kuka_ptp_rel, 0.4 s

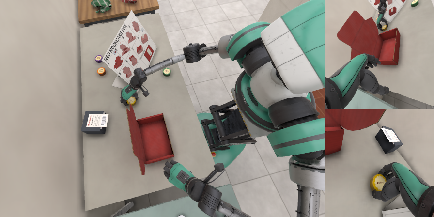R joints 51 36 -40 75 45 -59 4, 648 -244 798, 0 -5 -100, 95 30 -1, 50, tips 15 14 125, 21 79 126, 3 79 126, -13 72 122, -27 74 109. L joints 35 67 -23 120 83 -69 -13, 455 220 936, 1 0 -100, -63 78 0, 80, tips 14 0 124, 21 -94 126, 4 -95 126, -12 -95 121, -27 -94 108. Torso joints 230. Base. Camera 506 222 1639, -5 -41 -91, -98 19 -3

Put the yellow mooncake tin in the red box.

R: PTP_REL {A1 1.61, A2 0.75, A3 0.65, A4 2.11, A5 0.65, A6 -3.18, A7 0.64}
R: GRIP(35.3)
L: PTP_REL {A1 -0.08, A2 0.09, A3 0.06, A4 0.06, A5 0.05, A6 0.06, A7 0.00}
L: GRIP(79.7)
